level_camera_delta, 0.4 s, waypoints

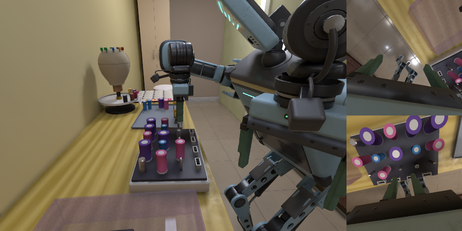R 18 238 579, -1 100 0, -4 0 100, 34. L 164 195 217, 0 100 0, -69 0 73, 110. Base. Camera 414, -1 38 93, 100 2 0

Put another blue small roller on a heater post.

R505511645501505499500 L500500500 B500500500
